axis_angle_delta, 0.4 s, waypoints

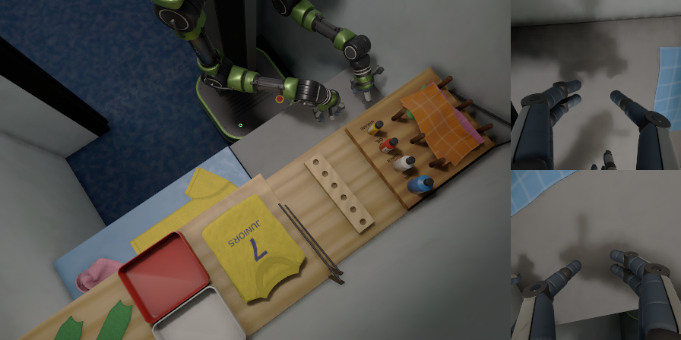R 471 114 38, 25 11 -96, -35 -92 -19, 42, tips 0 -30 146, 12 29 147, -12 29 147. L 476 274 37, 21 9 -97, 96 -21 19, 42, tips 0 30 145, 12 -29 147, -12 -29 147. Base. Camera 700 -405 1376, -16 10 -98, 57 82 0

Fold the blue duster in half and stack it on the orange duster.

right position: 14.8 1.0 -2.8; rotation: -0.19 0.73 -0.66 13.1; thumb: 0.0 0.0 0.0; index: 0.0 0.0 0.0; middle: 0.0 0.0 0.0
left position: 15.0 0.9 -2.8; rotation: -0.40 0.92 0.01 8.2; gripper: 4.2; thumb: 0.0 0.0 0.0; index: 0.0 0.0 0.0; middle: 0.0 0.0 0.0
base: 0.0 0.0 0.0
